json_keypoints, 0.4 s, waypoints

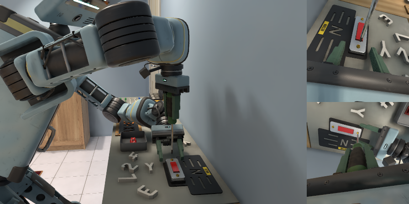R 456 -217 176, 1 1 -100, -33 94 1, 29. L 460 -201 27, -11 -86 -50, -99 13 -1, 58. Base. Camera 235 -927 381, 22 95 -22, 97 -23 -1
{"right": {"points": [454.0, -218.1, 296.1, 463.7, -239.6, 175.9, 447.6, -193.5, 176.3]}, "left": {"points": [472.9, -98.2, 86.9, 421.3, -196.1, 26.5, 498.2, -206.3, 27.2]}, "base": [0.0, 0.0, 0.000]}

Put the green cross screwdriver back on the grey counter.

{"right": {"points": [438.7, -202.9, 297.1, 447.8, -164.4, 183.4, 445.4, -146.1, 191.1]}, "left": {"points": [477.7, 10.5, 148.9, 423.6, -93.5, 102.3, 500.3, -104.8, 103.0]}, "base": [-0.1, -0.1, 0.000]}
